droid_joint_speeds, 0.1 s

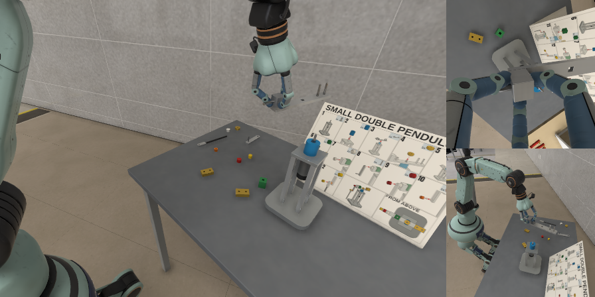R joints 17 11 76 4 63 38, 549 -149 345, 34 -8 -94, 53 -81 26, 20, tips 0 -21 146, 16 10 146, -14 6 145. Torso joints 183. Base. Camera 89 -394 529, 61 57 -56, 70 -71 4

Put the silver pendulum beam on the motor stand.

[0.00, 0.00, 0.00, 0.00, 0.00, 0.00, 0.96, 0.000, 0.000, 0.000, 0.000, 0.000, 0.000, 0.000, 0.000, 0.000, 0.000, 0.024, -0.050, 0.00]
